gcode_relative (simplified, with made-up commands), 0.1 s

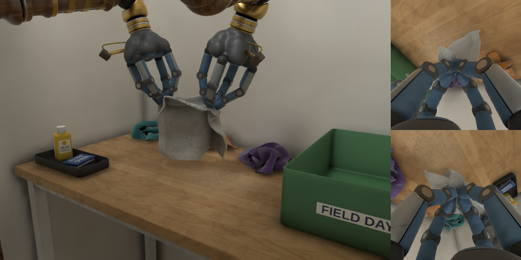R 537 -102 208, -5 35 -94, -13 93 35, 4, tips 0 -12 179, 15 2 179, 5 12 178, -15 0 179. L 521 52 208, 5 -31 -95, -20 93 -31, 5, tips 0 7 178, 5 -5 178, -1 -17 172, -18 -4 178. Base. Camera -181 -481 339, 83 50 -25, 52 -86 0

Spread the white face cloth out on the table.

T1 G91 G1 X1.8 Y-0.6 Z3.1 A-0.6 B0.0 C-1.1 S0.0
T2 G91 G1 X4.3 Y0.2 Z3.2 A-0.1 B0.0 C-1.6 S0.0
